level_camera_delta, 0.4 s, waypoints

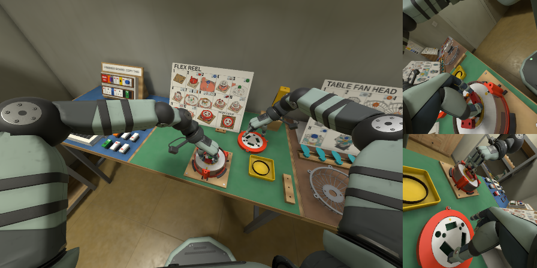R 247 466 434, -1 100 0, -100 -1 -3, 55, tips 13 -7 104, 12 86 105, 5 37 62, -8 34 55. L 27 447 284, 1 100 0, -96 1 28, 15, tips 13 -20 104, 13 -58 105, 6 -38 53, -8 -36 46. Base. Camera 520, 0 72 69, 100 0 0

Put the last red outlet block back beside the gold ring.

R500500500500500500501i500499500m500500500r500500500 L500505501501500500485t501490498i502509498m500500500r500500500 B500500500
